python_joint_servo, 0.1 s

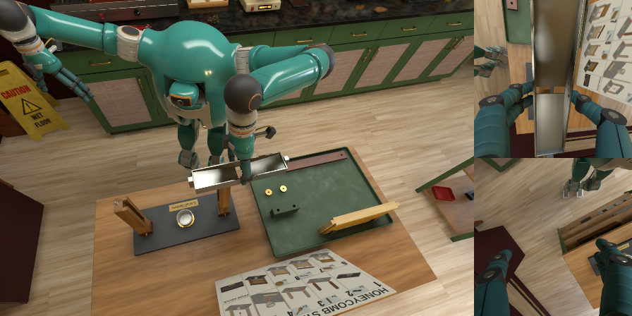R joints 110 90 -60 111 122 -113 -36, 344 -306 1207, 0 0 -100, 0 100 0, 126, tips 0 -75 146, 12 74 147, -12 74 147. L joints 131 72 -96 84 -67 97 64, 501 284 1211, 13 7 -99, 89 44 15, 50, tips 0 33 145, 12 -35 147, -12 -35 147. Torso joints 475. Base. Camera 794 301 1742, -53 -5 -85, -19 98 6
right.servo_j([1.914, 1.578, -1.043, 1.931, 2.129, -1.964, -0.637])
right.gripper.move(0.126)
right.move_thumb(0.000, -0.075, 0.146)
right.move_index(0.012, 0.074, 0.147)
right.move_middle(-0.012, 0.074, 0.147)
left.servo_j([2.287, 1.252, -1.678, 1.467, -1.177, 1.699, 1.109])
left.gripper.move(0.050)
left.move_thumb(0.000, 0.033, 0.145)
left.move_index(0.012, -0.035, 0.147)
left.move_middle(-0.012, -0.035, 0.147)
torso.move(0.475)
base.move(0.000, 0.000, 0.000)

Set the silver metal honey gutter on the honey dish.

right.servo_j([1.914, 1.581, -1.041, 1.932, 2.131, -1.964, -0.637])
left.servo_j([2.274, 1.082, -1.660, 1.361, -1.164, 1.678, 1.172])
left.gripper.move(0.036)
left.move_thumb(0.000, 0.000, 0.133)
left.move_index(0.012, -0.006, 0.139)
left.move_middle(-0.012, -0.006, 0.139)
